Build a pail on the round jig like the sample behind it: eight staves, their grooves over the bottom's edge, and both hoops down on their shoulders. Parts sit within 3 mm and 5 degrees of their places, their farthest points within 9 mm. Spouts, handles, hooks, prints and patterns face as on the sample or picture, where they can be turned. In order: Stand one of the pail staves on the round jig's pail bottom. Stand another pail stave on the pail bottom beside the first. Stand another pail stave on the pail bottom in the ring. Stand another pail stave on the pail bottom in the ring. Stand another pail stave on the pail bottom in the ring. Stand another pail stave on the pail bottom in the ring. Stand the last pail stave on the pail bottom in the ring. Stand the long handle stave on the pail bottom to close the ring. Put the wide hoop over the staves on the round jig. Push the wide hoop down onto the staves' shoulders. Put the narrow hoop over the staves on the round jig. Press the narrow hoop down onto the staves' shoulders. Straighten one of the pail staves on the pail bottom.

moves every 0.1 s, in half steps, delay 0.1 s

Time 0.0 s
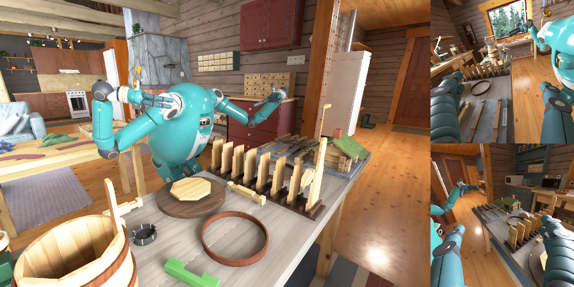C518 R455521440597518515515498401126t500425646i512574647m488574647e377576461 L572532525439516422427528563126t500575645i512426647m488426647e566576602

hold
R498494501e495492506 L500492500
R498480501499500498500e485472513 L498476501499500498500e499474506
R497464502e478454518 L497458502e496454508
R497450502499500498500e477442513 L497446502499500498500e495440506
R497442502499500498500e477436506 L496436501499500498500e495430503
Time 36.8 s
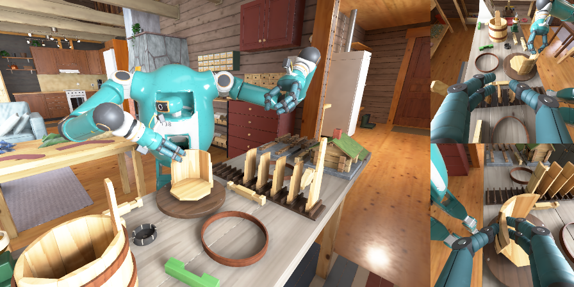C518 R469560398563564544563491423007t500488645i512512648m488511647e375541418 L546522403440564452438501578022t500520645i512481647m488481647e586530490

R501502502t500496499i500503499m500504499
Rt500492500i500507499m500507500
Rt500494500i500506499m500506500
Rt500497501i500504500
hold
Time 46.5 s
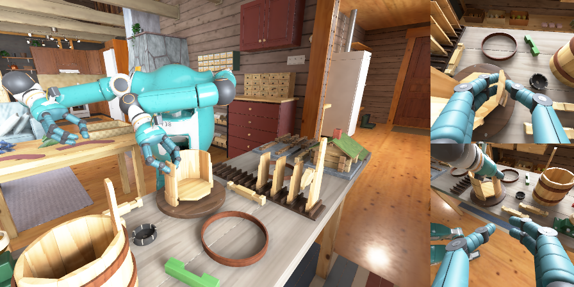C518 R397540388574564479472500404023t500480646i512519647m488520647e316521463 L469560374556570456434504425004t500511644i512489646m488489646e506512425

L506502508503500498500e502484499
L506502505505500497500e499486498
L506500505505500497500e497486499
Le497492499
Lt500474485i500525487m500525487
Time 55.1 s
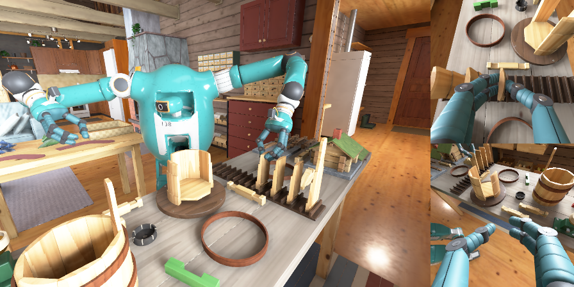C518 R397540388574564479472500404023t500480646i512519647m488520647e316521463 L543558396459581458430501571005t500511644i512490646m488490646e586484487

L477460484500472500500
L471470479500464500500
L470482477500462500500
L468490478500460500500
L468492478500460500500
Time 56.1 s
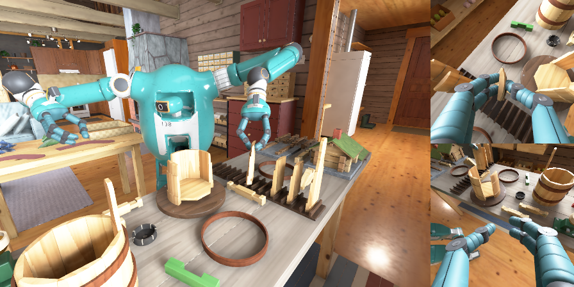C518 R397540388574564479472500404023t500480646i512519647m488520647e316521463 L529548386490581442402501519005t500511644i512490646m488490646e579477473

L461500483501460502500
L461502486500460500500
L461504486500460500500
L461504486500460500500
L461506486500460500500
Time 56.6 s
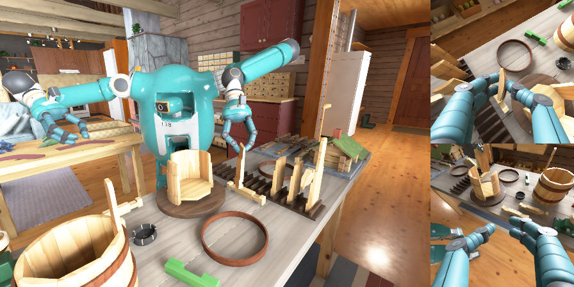C518 R397540388574564479472500404023t500480646i512519647m488520647e316521463 L519548381511581442402501483005t500511644i512490646m488489646e569477457

L461504486498462501500e433498442
L460506484500462500500
L460504484500460500500
L459508487500460500500
L461504486500462500500
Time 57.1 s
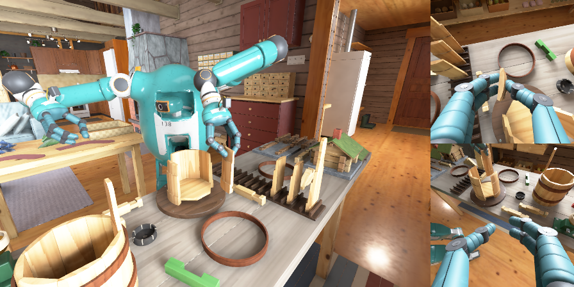C518 R397540388574564479472500404023t500480646i512519647m488520647e316521463 L509550377531581450414501449005t500511644i512490646m488489646e551477441

L461502483500462500500
L460504484498462501500
L460506484498462501500
L461506483500462500500
L461504483500462500500
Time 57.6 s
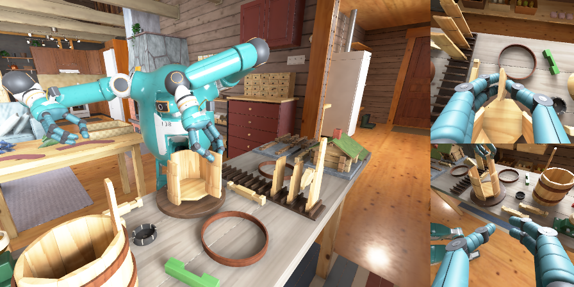C518 R397540388574564479472500404023t500480646i512519647m488520647e316521463 L499551373546581464438500422005t500511644i512490646m488489646e532481430

L461504486499462498500
L461504486499462498500
L461504483500462500500
L463504482498462501500
L463506482498462501500
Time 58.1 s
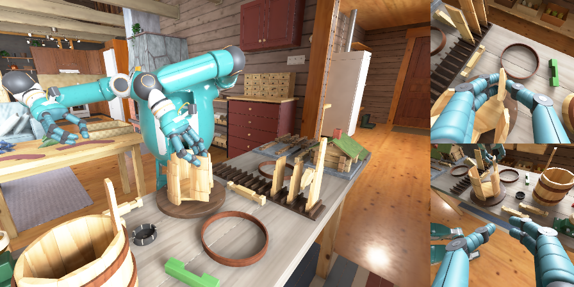C518 R397540388574564479472500404023t500480646i512519647m488520647e316521463 L489552369556581482470500405005t500511644i512490646m488489646e511488425

L464506483500462500500
L474504487499472498500
L484500491499484498500
L494498495497492499500
L497500499498494501500
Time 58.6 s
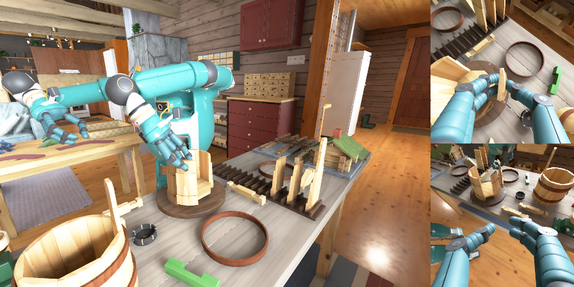C518 R397540388574564479472500404023t500480646i512519647m488520647e316521463 L481553366559581498497500400005t500511644i512490646m488490646e490497427

L499500498t500473484i500524487m500523488
hold
hold
hold
hold
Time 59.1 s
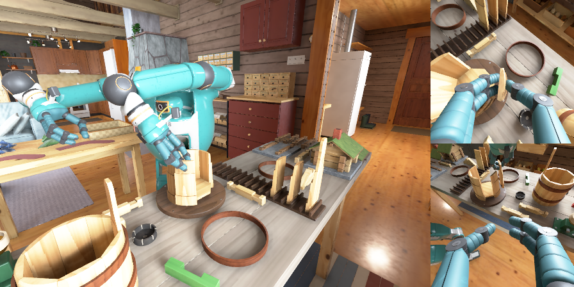C518 R397540388574564479472500404023t500480646i512519647m488520647e316521463 L480553365558581499500499400005t500511644i512490646m488490646e488498427

hold
L501506504502496499500
L501514509504494499500
L500522514504492499500
L501526516503492501500
L501524512
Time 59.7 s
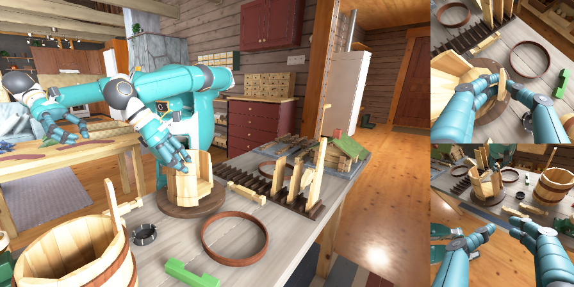C518 R397540388574564479472500404023t500480646i512519647m488520647e316521463 L480556368558581504505502400005t500511644i512490646m488490646e487500427

L501514504501498502500
hold
L498504501
hold
hold
L498502504
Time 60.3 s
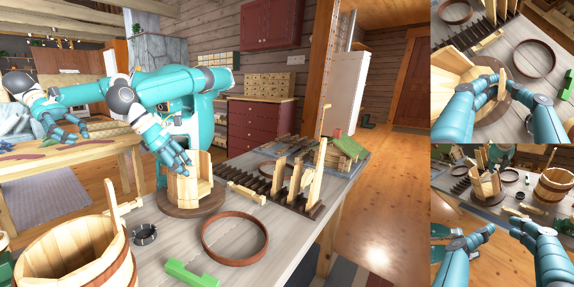C518 R397540388574564479472500404023t500480646i512519647m488520647e316521463 L481558369558581505506502400005t500511644i512490646m488490646e488501427

L497500509
L498500511
L500500510503502501500
L500500507504502499500
L499500506504500499500
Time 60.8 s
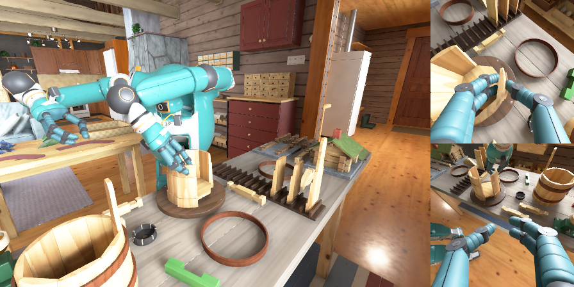C518 R397540388574564479472500404023t500480646i512519647m488520647e316521463 L480558371558581506505503400004t500511644i512490646m488490646e490500426

hold
L501500502503500501500
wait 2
Lt500479489i500519491m500518491
L500502500t500493497i500507498m500506498
Lt500501500i500499500m500499500
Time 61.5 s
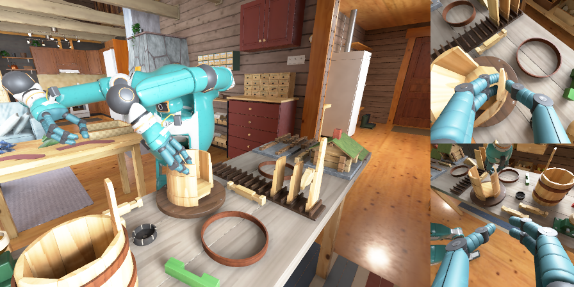C518 R397540388574564479472500404023t500480646i512519647m488520647e316521463 L480558371558581508505505400005t500511644i512490646m488490646e490500427

Lt500502500i500498500m500498500
Lt500503500i500497500m500497500
Lt500504500i500496500m500496500
Lt500507501i500493500m500494500
Lt500505501
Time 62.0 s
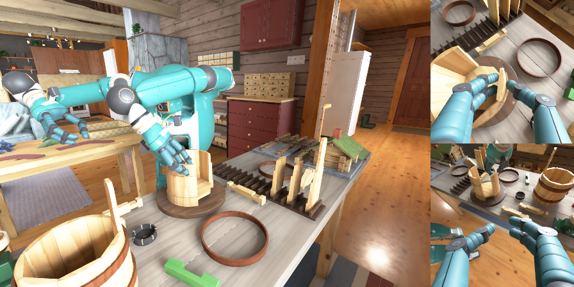C518 R397540388574564479472500404023t500480646i512519647m488520647e316521463 L480559371558581508505506400012t500515645i512486647m488486647e490501427

hold
L500492500m500498500
L498476501497502499500
L504456502493502500500
L522436504491498501500e545434495
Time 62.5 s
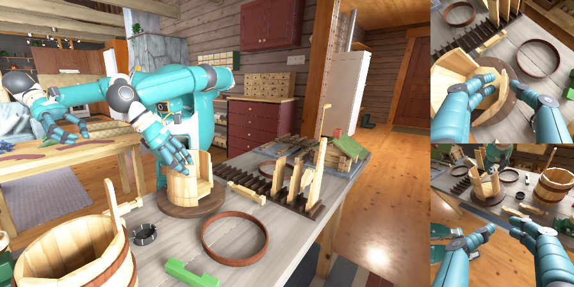C518 R397540388574564479472500404023t500480646i512519647m488520647e316521463 L480556372558581507505505400023t500520646i512480647m488481647e491499426

L548436506491490501500e558426499
L581456507495476503500e572440501
L602480510499466506500e583466501
L609494510499464506500e586484501
L610498511499464506500
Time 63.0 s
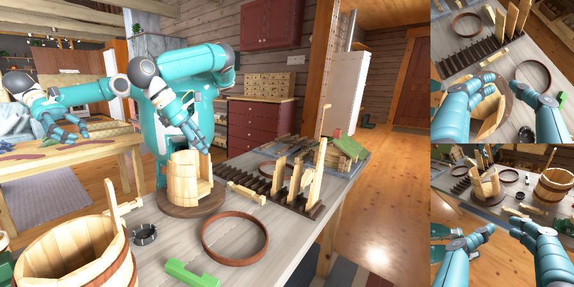C518 R397540388574564479472500404023t500480646i512519647m488520647e316521463 L495544374555583510520499402023t500520646i512480647m488481647e508484426

L610500511499464506500
L610502511499464503500
L607504511499464503500
L607508511498464504500
L607516511498464504500
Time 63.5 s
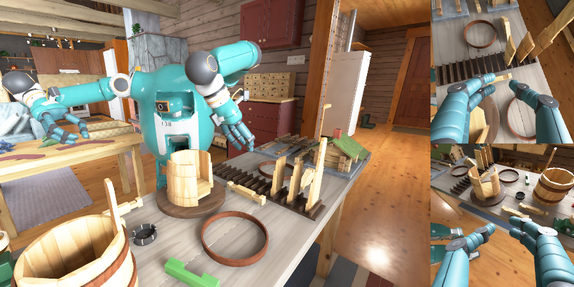C518 R397540388574564479472500404023t500480646i512519647m488520647e316521463 L525544378545585526551499414023t500520646i512480647m488481647e529483429

L592520509498468504500
L562516505498478501500
L534510503498488501500
L518506502500494500500
L508504502
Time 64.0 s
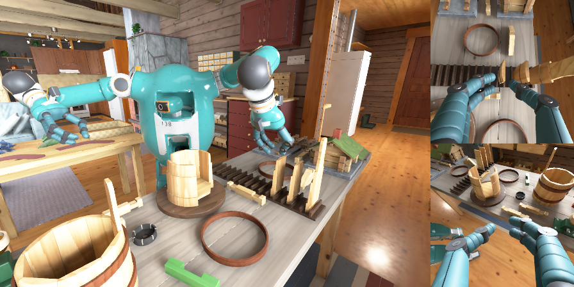C518 R397540388574564479472500404023t500480646i512519647m488520647e316521463 L545548381535587534570499429023t500520646i512480647m488481647e541487432

L504502499
hold
L500500500
hold
hold
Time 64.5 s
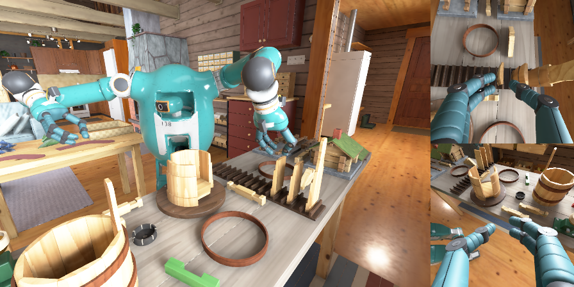C518 R397540388574564479472500404023t500480646i512519647m488520647e316521463 L546549381535587535571500429023t500520646i512480647m488481647e541487432

L502506503
L505512507
L511524512500498500500
L512532514
L513536515
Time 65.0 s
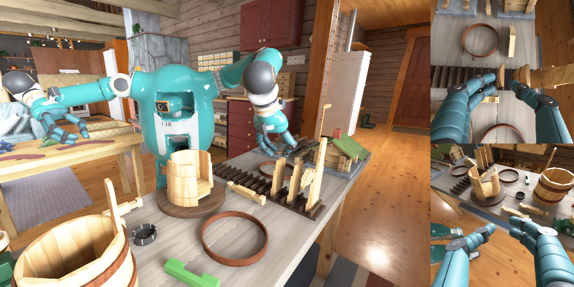C518 R397540388574564479472500404023t500480646i512519647m488520647e316521463 L547551382535587535571499430023t500520646i512480647m488481647e543488433

L512534514t500496500i500505500m500504500
L510526510t500495500i500506500m500505500
L506516505t500495500i500506500m500505500
Lt500495500i500506500m500505500
Lt500495500i500506500m500505500
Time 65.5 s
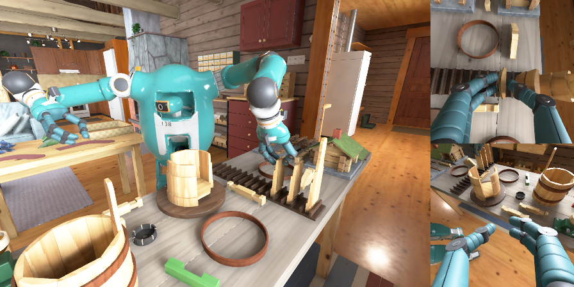C518 R397540388574564479472500404023t500480646i512519647m488520647e316521463 L550559385535587535571499430014t500516646i512485647m488485647e547490435

Lt500495500i500506500m500505500
Lt500499500i500502499m500505500
Lt500489495i500510496m500508497
Lt500477488i500518491m500517492
Lt500469480i500524487m500523487
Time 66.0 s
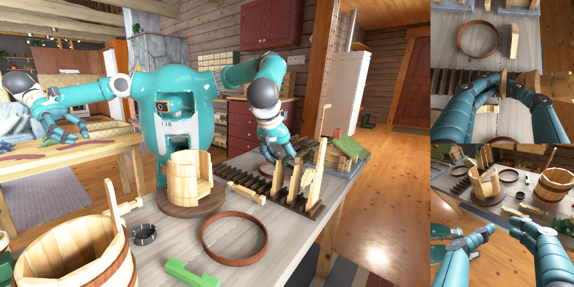C518 R397540388574564479472500404023t500480646i512519647m488520647e316521463 L550559385535587535571499430007t500513646i512490647m488489647e547490435

Lt500470481
L500498500i500524488m500523488
L500482500t500471482i500524487
L500464500500504500500
L490454500500516500500
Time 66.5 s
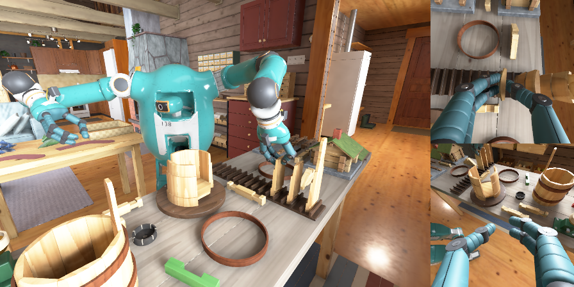C518 R397540388574564479472500404023t500480646i512519647m488520647e316521463 L550558385535587535571500430004t500511645i512491647m488490646e547490435

L478456500499528498500
L472470502500534500500
L472482502500538500500
L472490502500540500500
L472490502500540500500e501474509
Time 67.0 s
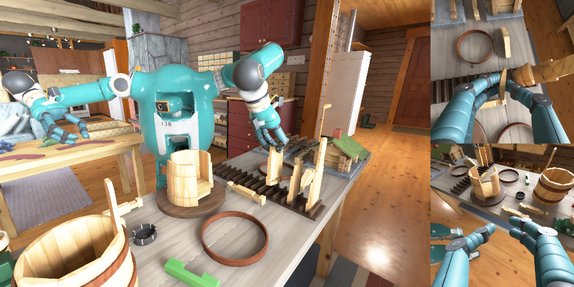C518 R397540388574564479472500404023t500480646i512519647m488520647e316521463 L545549385543587525552499415004t500511645i512490647m488490646e548482437

L471490503500538500500
L471490503500538500500
L471494503501538502500
L472496502501538502500
L472496502500538500500
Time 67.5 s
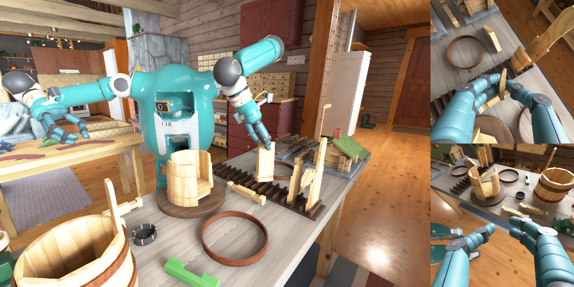C518 R397540388574564479472500404023t500480646i512519647m488520647e316521463 L537547385549587508518499402004t500511645i512490647m488490646e549477439

L472496505500538500500
L469498504500538500500
L471500503500538500500
L472500502500538500500
L473500504500538500500
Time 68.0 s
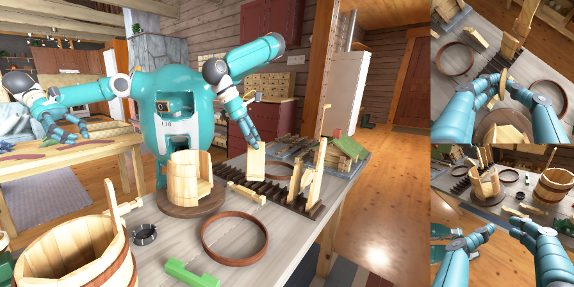C518 R397540388574564479472500404023t500480646i512519647m488520647e316521463 L530546386549587491482499402004t500511645i512490647m488490646e551474441

L472500505500538500500
L472500505500540500500
L472500505500540500500
L472500505500538500500e507490510
L472500505500538500500
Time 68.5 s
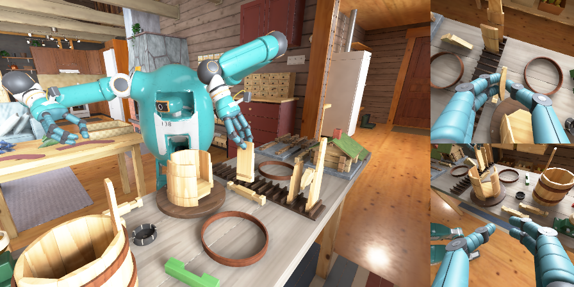C518 R397540388574564479472500404023t500480646i512519647m488520647e316521463 L522546386543586473448499414004t500511645i512490647m488490646e553473444

L473500504500538500500
L475504505503538501500
L473504504500540500500
L475504503500540500500t500471483m500524487
L476506504500538500500
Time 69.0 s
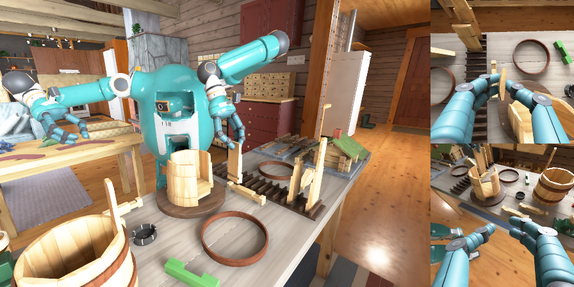C518 R397540388574564479472500404023t500480646i512519647m488520647e316521463 L514547387531586460421500438004t500511645i512490647m488490646e556472446

L478508503500538500500
L476512504500538500500
L478514503500538500500e513502508
L481514504501538502500
L481514504500538500500
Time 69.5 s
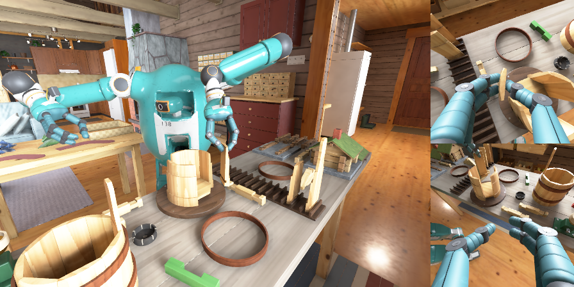C518 R397540388574564479472500404023t500480646i512519647m488520647e316521463 L508549387515586452405500470004t500511645i512490647m488490646e560474448

L481514504500538500500
L485512503500528500500
L491508501500516500500
L496504501500508500500
L498502501500504500500
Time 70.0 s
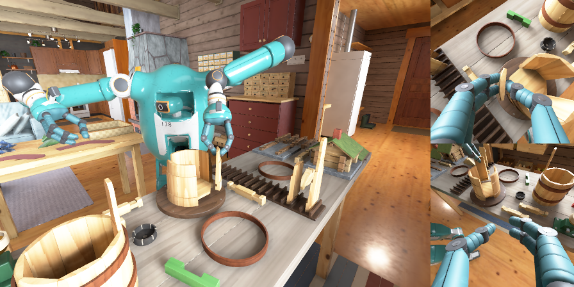C518 R397540388574564479472500404023t500480646i512519647m488520647e316521463 L503553388502586450400500497004t500511645i512490647m488490646e563476450

hold
L500500500500502500500
hold
hold
L494506499502496499500
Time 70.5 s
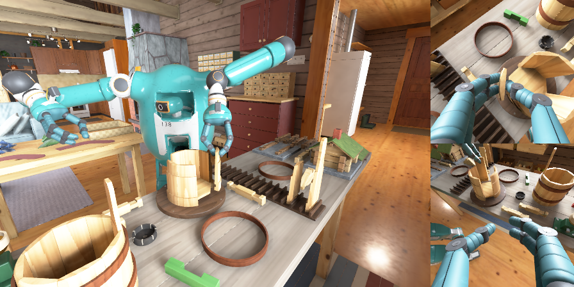C518 R397540388574564479472500404023t500480646i512519647m488520647e316521463 L503553388501586450400501500004t500511645i512490647m488490646e563476450

L487512499501494497500
L482520498502492496500
L482524498502492496500
L487522499501494497500
L496514501
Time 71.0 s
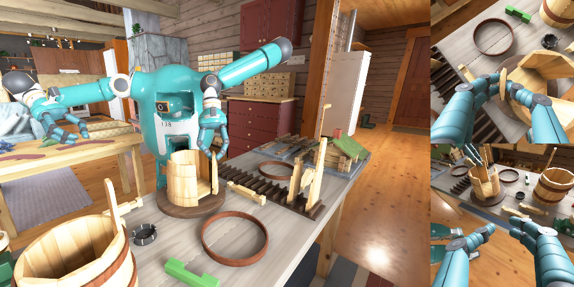C518 R397540388574564479472500404023t500480646i512519647m488520647e316521463 L500557387505587451400503495004t500511645i512490647m488490646e558478445

L498506501
hold
L500504500
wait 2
L498502501
L494502502
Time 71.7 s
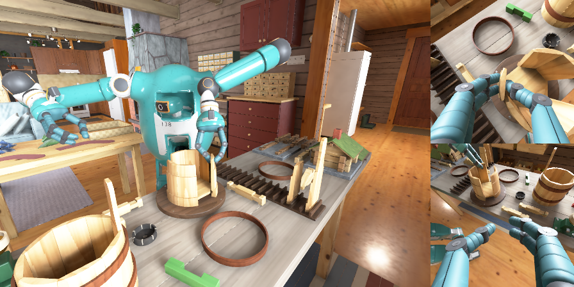C518 R397540388574564479472500404023t500480646i512519647m488520647e316521463 L499558387506587451400504493004t500511645i512490647m488490646e557479444

L491500501
L491500501501500502500
L491500501501500504500
L493500500502500506500e499496503
L497500499501500504500
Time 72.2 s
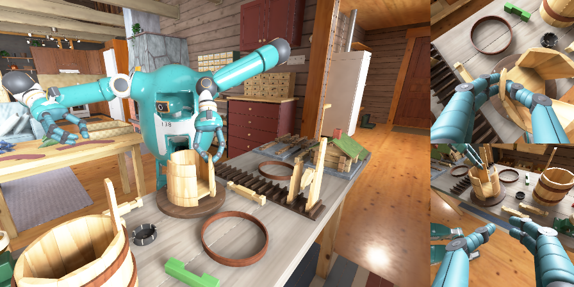C518 R397540388574564479472500404023t500480646i512519647m488520647e316521463 L497558387506587451400503493004t500511645i512491647m488489646e556479443

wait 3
Lt500478488i500518491m500519490
L500502500t500492497i500507498m500507498
Lt500501500i500499500m500499500
Lt500502500i500498500m500498500
Lt500503500i500497500m500497500
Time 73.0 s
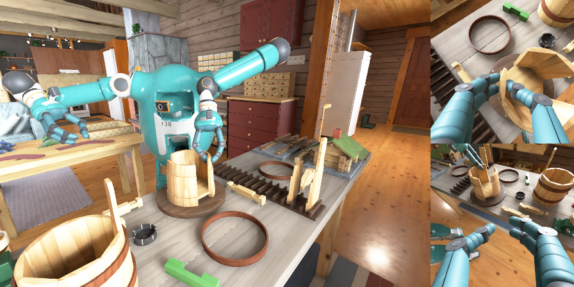C518 R397540388574564479472500404023t500480646i512519647m488520647e316521463 L497558387504587451400501494007t500513645i512489647m488488647e556478444

Lt500503500i500496500m500496500
Lt500507500i500492500m500493500
Lm500495500
Lt500504500
L500498500i500498500
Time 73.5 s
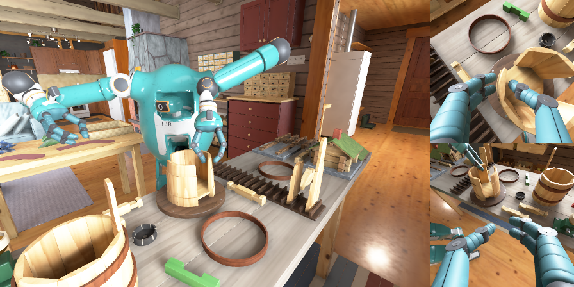C518 R397540388574564479472500404023t500480646i512519647m488520647e316521463 L497558387504587451400501493021t500520645i512481647m488481647e556478444

L499482503500502500500
L502462503497506499500
L521442502496516501500
L546434500494524502500
L576452494491530501500
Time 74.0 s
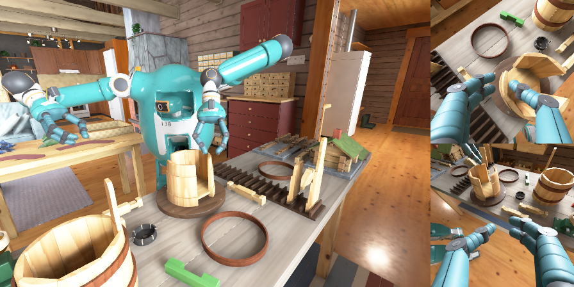C518 R397540388574564479472500404023t500480646i512519647m488520647e316521463 L500549388500586449400500502023t500520645i512480647m488481647e560475448

L597478489490534502500
L609496485488536504500e574514600
L609500485489536505500
L602500485491534504500
L595502485491532504500
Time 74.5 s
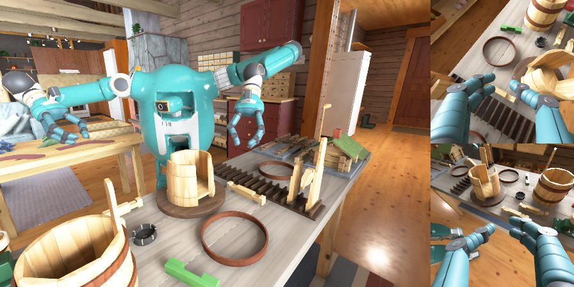C518 R397540388574564479472500404023t500480646i512519647m488520647e316521463 L526544385480580444405499532023t500520645i512480647m488481647e579476473

L589504484490532502500
L592506485490532502500e523538537
L592510485491532504500e522552524
L595520485490534507500e517556510
L589526484490532507500
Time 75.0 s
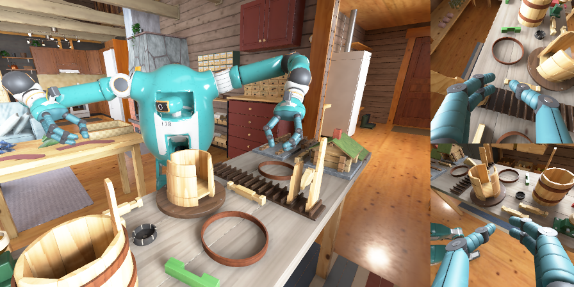C518 R397540388574564479472500404023t500480646i512519647m488520647e316521463 L551546382462574445418500557023t500520645i512480647m488481647e586485485

L565522489492524506500
L537514494495516503500
L518510497497510502500
L509508499
L506504498
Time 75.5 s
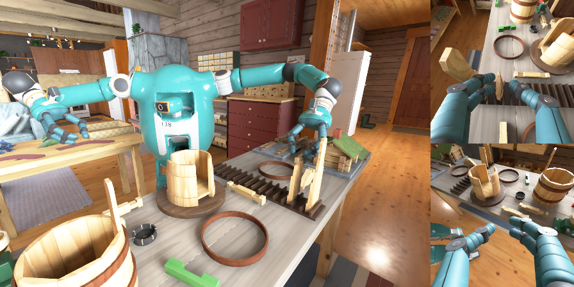C518 R397540388574564479472500404023t500480646i512519647m488520647e316521463 L564550380450570449429500570023t500520645i512480647m488481647e587494483

hold
hold
L500502500
L499512498499500498500
L498524494
L492536488
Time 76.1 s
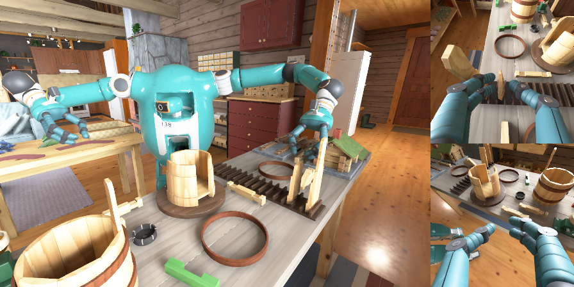C518 R397540388574564479472500404023t500480646i512519647m488520647e316521463 L564551380450570449429501570023t500520645i512480647m488481647e587495482

L487540485t500496500i500505500m500505500
L486534487t500495500i500506500m500506500
L490526490t500495500i500506500
L497514492t500495500i500506500m500506500
L501504494t500495500i500506500m500506500
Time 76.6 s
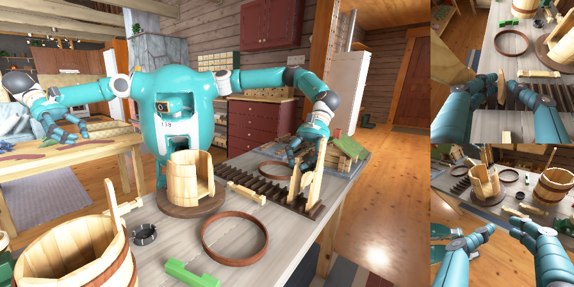C518 R397540388574564479472500404023t500480646i512519647m488520647e316521463 L562560377451570449429501570014t500516645i512485647m488486647e586499478

Lt500495500i500506500m500506500
Lt500499499i500502499m500502499
Lt500488494i500510495m500510495
Lt500477487i500518490m500518490
Lt500470481i500523487m500524487
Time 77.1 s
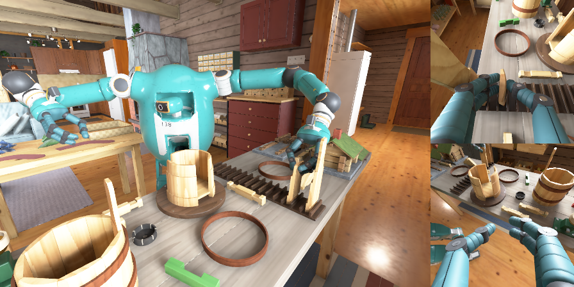C518 R397540388574564479472500404023t500480646i512519647m488520647e316521463 L562561376451570449429501570007t500514645i512490647m488489647e586500477

Lt500471482i500522488m500523488
L500496500t500472483
L500482500
L497462502
L479436505500496500500
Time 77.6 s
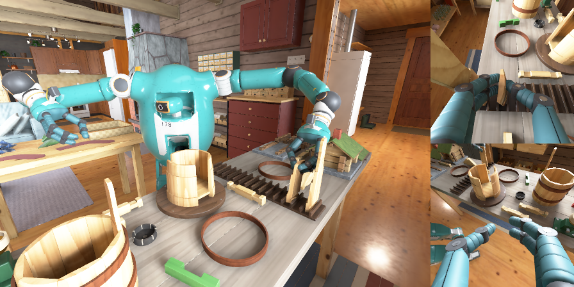C518 R397540388574564479472500404023t500480646i512519647m488520647e316521463 L562559376451570449429501570004t500512644i512490646m488490646e586499478

L457418505500492500500
L441414507500488500500
L432418511500484500500e496448519
L426418510500484500500
L425420511500484500500
